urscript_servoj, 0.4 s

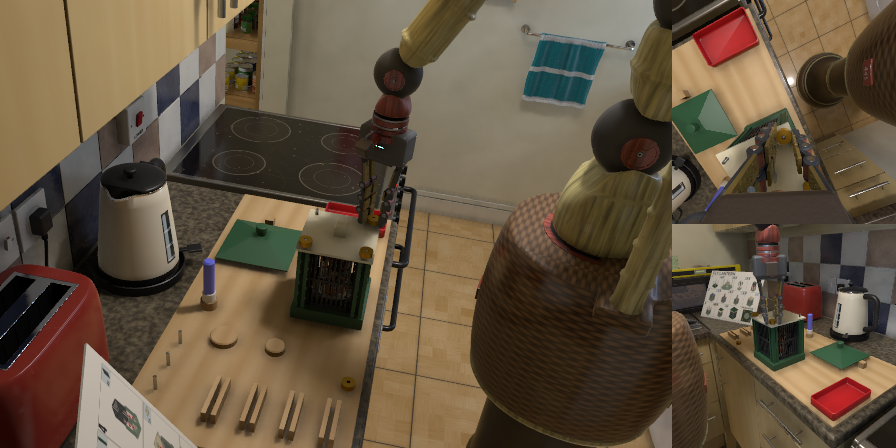R joints -11 -3 40 114 1 29 108, 420 79 1109, 0 0 -100, -99 12 0, 22. Torso joints 421. Camera 115 1074 1738, 30 -79 -54, -90 -42 11
servoj([-0.1923, -0.0537, 0.6973, 1.9901, 0.0088, 0.5026, 1.8788])
rq_move(213)
set_torso([0.421])

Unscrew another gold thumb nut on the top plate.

servoj([-0.1937, -0.0559, 0.6977, 1.9908, 0.0038, 0.4991, 0.9575])
rq_move(232)
